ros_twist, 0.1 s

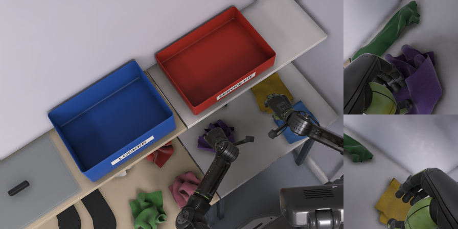R 480 -271 106, 24 -4 -97, 96 -10 24, 37, tips 15 21 125, 21 73 126, 4 73 125, -12 73 122, -28 75 109. L 512 -40 19, -1 1 -100, -98 18 1, 20, tips 15 -29 125, 21 -65 125, 4 -65 125, -12 -65 121, -28 -68 109. Base. Camera -6 321 1932, 36 -13 -92, -55 -83 -10

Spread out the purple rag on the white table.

right_twist: {linear: {x: -0.004, y: 0.000, z: 0.002}, angular: {x: 0.00, y: 0.00, z: 0.00}}
right_gripper: {position: 0.037}
right_thumb: {thumb_x: 0.000, thumb_y: 0.000, thumb_z: 0.000}
right_index: {index_x: 0.000, index_y: 0.000, index_z: 0.000}
right_middle: {middle_x: 0.000, middle_y: 0.000, middle_z: 0.000}
right_ring: {ring_x: 0.000, ring_y: 0.000, ring_z: 0.000}
right_little: {little_x: 0.000, little_y: 0.000, little_z: 0.000}
left_twist: {linear: {x: -0.004, y: 0.000, z: 0.002}, angular: {x: 0.00, y: 0.00, z: 0.00}}
left_gripper: {position: 0.021}
left_thumb: {thumb_x: 0.000, thumb_y: 0.000, thumb_z: 0.000}
left_index: {index_x: 0.000, index_y: 0.000, index_z: 0.000}
left_middle: {middle_x: 0.000, middle_y: 0.000, middle_z: 0.000}
left_ring: {ring_x: 0.000, ring_y: 0.000, ring_z: 0.000}
left_little: {little_x: 0.000, little_y: 0.000, little_z: 0.000}
cmd_vel: {linear: {x: -0.045, y: 0.000}, angular: {z: 0.00}}
